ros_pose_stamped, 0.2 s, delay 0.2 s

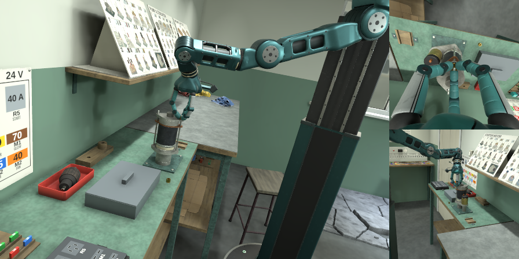R 383 -448 211, 2 -3 -100, 100 8 1, 7, tips 0 -11 151, 10 6 151, -10 6 152. Base. Camera 1142 63 462, -82 -48 -31, -55 82 18
pose: {position: {x: 0.3825, y: -0.4483, z: 0.2115}, orientation: {x: 0.678, y: 0.735, z: -0.007, w: 0.017}}
gripper: {position: 0.0070}
thumb: {thumb_x: 0.0000, thumb_y: -0.0115, thumb_z: 0.1513}
index: {index_x: 0.0105, index_y: 0.0060, index_z: 0.1509}
middle: {middle_x: -0.0102, middle_y: 0.0059, middle_z: 0.1516}
base: {forward: 0.0000, left: 0.0000, turn_left: 0.000}

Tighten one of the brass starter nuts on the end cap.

pose: {position: {x: 0.3826, y: -0.4486, z: 0.2136}, orientation: {x: 0.693, y: 0.721, z: -0.004, w: 0.018}}
gripper: {position: 0.0137}
thumb: {thumb_x: 0.0000, thumb_y: 0.0092, thumb_z: 0.1386}
index: {index_x: -0.0143, index_y: -0.0078, index_z: 0.1331}
middle: {middle_x: 0.0179, middle_y: -0.0091, middle_z: 0.1306}
